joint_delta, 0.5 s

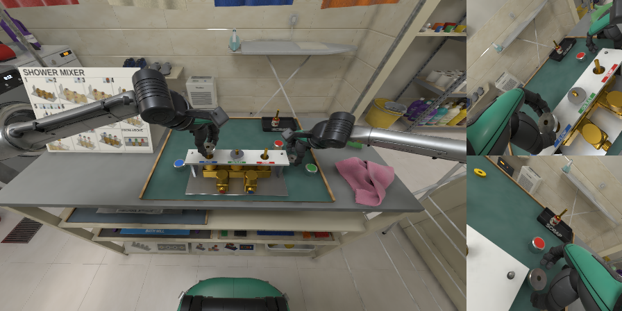R joints 98 62 -104 115 -130 58 -114, 530 -211 38, -1 -1 -100, 100 2 -1, 52, tips 15 13 124, 23 80 126, 6 79 125, -10 40 66, -22 39 60. L joints 86 50 -74 125 57 -78 55, 473 77 138, 0 0 -100, -94 33 0, 32, tips 16 -22 124, 24 -69 125, 7 -70 125, -10 -43 56, -22 -42 51. Torso joints 221. Base. Head 1 39. Camera 151 1 450, 68 1 -74, 1 -100 0

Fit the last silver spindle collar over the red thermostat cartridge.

R500493482492487484510483t500508500i501489500m500490500r500500500l501500500 L472504482502462523508487t500501500i500499500m500499500r500500500l500500500 B500500500
